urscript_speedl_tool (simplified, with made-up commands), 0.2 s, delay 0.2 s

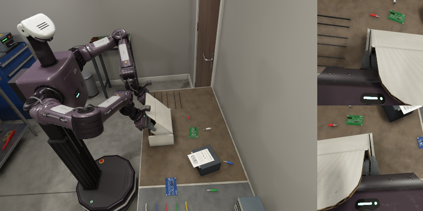R -100 785 701, 57 82 1, -1 2 -100, 2. L -101 783 902, 57 82 1, 4 -2 -100, 2. Base. Camera 929, -6 66 75, 100 9 0

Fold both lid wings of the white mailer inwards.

right: speedl(in_tool([-0.031, -0.002, 0.013, 0.03, 0.28, 0.01]), a=5)
right: rq_move(247)
left: speedl(in_tool([-0.027, 0.001, 0.014, 0.00, 0.29, -0.02]), a=5)
left: rq_move(222)
set_base([0.000, 0.000, 0.00])
